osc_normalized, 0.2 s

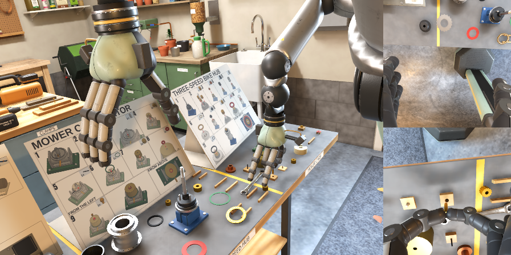R 431 -84 36, 1 5 -100, -1 100 5, 0, tips 0 -11 129, 23 89 139, 0 6 131, -23 89 139. L 386 399 360, -1 0 -100, 0 -100 0, 126, tips 0 76 145, 23 -74 147, 0 -74 147, -23 -74 147. Base. Camera 23 641 535, 66 -65 -39, -73 -68 -11

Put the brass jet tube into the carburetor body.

[0.094, -0.140, 0.130, -0.021, 0.005, 0.000, 1.00, 0.000, 0.000, 0.000, 0.000, -0.026, 0.016, 0.000, 0.000, 0.000, 0.000, -0.026, 0.016, 0.000, 0.002, -0.001, 0.000, 0.000, 0.000, -1.00, 0.000, 0.000, 0.000, 0.000, 0.000, 0.000, 0.000, 0.000, 0.000, 0.000, 0.000, 0.000, 0.000, 0.000, 0.000]
